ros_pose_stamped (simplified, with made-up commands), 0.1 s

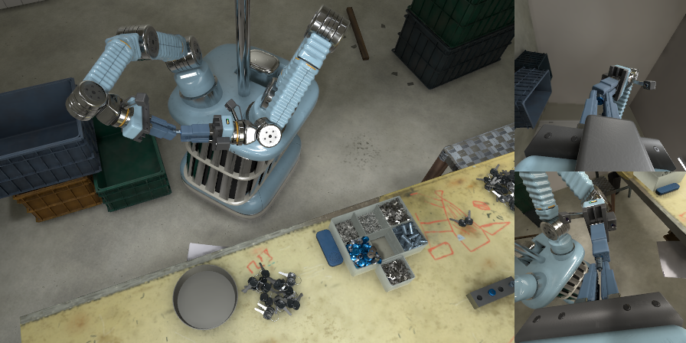R 470 86 127, -48 57 -67, 76 65 0, 10. L 449 120 120, 64 -75 17, -11 13 98, 15. Camera 942 622 1028, -46 -26 -85, -51 86 1
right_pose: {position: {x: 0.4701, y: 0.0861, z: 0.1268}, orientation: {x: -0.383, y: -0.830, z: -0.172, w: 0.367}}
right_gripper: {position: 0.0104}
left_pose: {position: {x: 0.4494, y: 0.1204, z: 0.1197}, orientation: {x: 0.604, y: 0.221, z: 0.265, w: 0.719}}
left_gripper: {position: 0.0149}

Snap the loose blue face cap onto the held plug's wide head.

right_pose: {position: {x: 0.4713, y: 0.0851, z: 0.1272}, orientation: {x: -0.384, y: -0.830, z: -0.173, w: 0.366}}
right_gripper: {position: 0.0056}
left_pose: {position: {x: 0.4495, y: 0.1207, z: 0.1201}, orientation: {x: 0.603, y: 0.221, z: 0.265, w: 0.719}}
left_gripper: {position: 0.0319}
